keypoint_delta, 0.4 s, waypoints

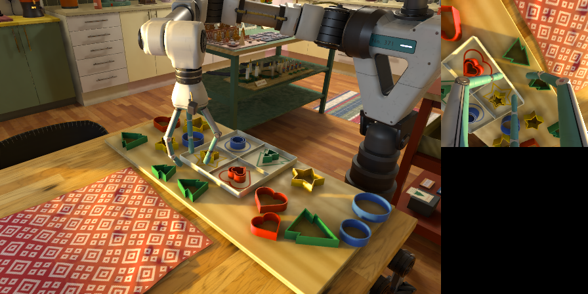R -69 429 691, 0 100 -1, -93 0 36, 61, tips 0 -37 199, 32 19 200, -32 18 199. Base. Camera 503, 0 50 87, 100 -1 0

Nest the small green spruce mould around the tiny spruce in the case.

R424517505494500501504499502t500500500i500499500m500500500 B500500500
